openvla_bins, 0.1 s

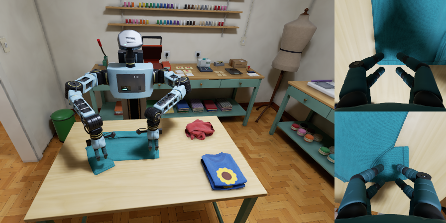R -357 236 966, -4 84 54, 49 48 -72, 24, tips 18 -20 131, 19 20 131, -19 20 131, -19 -20 131. L -83 203 1049, -4 85 53, -13 -53 84, 25, tips 19 20 131, 19 -20 131, -19 -20 131, -19 20 131. Base. Camera 788, 4 -85 -53

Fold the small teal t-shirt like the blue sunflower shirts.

129 133 126 128 123 127 55 128 128 128 128 128 128 128 128 128 128 128 128 128 132 126 128 128 128 56 128 128 128 128 128 128 128 128 128 128 128 128 128 128 128
